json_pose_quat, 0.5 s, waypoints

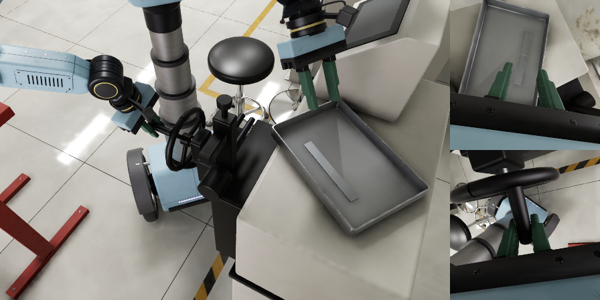R 317 -95 294, -3 34 -94, 68 -68 -27, 18. L 524 221 503, 62 11 -78, 18 -98 1, 38. Camera 908 -78 964, -57 16 -81, 29 96 -2
{"right": {"position": [0.317, -0.095, 0.294], "rotation": [0.164, -0.915, -0.364, -0.048], "gripper": 0.018}, "left": {"position": [0.524, 0.221, 0.503], "rotation": [0.027, -0.940, -0.085, -0.330], "gripper": 0.038}}

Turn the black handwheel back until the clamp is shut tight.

{"right": {"position": [0.340, -0.123, 0.194], "rotation": [0.158, -0.918, -0.361, -0.051], "gripper": 0.012}, "left": {"rotation": [0.031, -0.940, -0.083, -0.330]}}
